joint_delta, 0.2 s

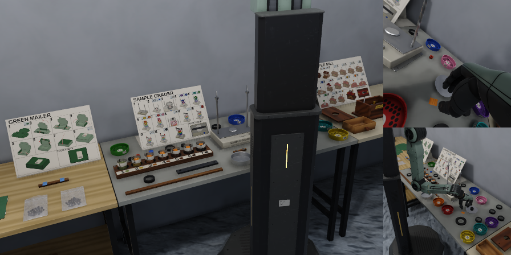R joints 49 -6 115 35 -91 -61, 411 -191 78, 2 1 -100, 95 31 2, 35, tips 20 29 149, 31 83 150, 8 83 150, -13 48 80. Torso joints 667. Base. Camera -1434 398 957, 91 -2 -42, -5 -100 -6

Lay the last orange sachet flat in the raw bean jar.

R499495489499514492498t500502500i500499500m500500500r500500500 B500500500
